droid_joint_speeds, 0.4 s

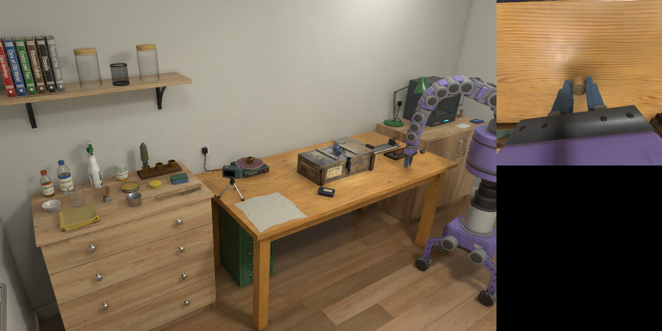R joints -18 23 -13 24 36 5 7, 452 235 35, 0 0 -100, 0 100 0, 26. Torso joints 187. Base. Camera -589 2520 1089, 70 -58 -43, -64 -77 0

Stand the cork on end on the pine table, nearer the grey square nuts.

[0.06, 0.04, -0.06, -0.03, -0.03, -0.01, 0.09, 0.82, 0.000, 0.000, 0.000, 0.000]
